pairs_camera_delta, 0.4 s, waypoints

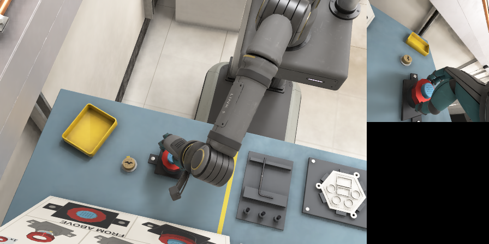R -22 85 935, -2 42 91, -56 -76 34, 47, tips 9 9 104, 20 69 105, 3 68 105. Base. Camera 929, 2 -42 -91

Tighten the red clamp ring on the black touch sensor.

position x=+1 y=+1 z=+0 rotation rx=-0.1 ry=+3.9 rz=+8.4 grip=-14 thumb thumb_x=+12 thumb_y=+41 thumb_z=-14 index index_x=-2 index_y=-28 index_z=-7 middle middle_x=+1 middle_y=-15 middle_z=-5 | base forward=+0 left=+0 turn_left=+0.0
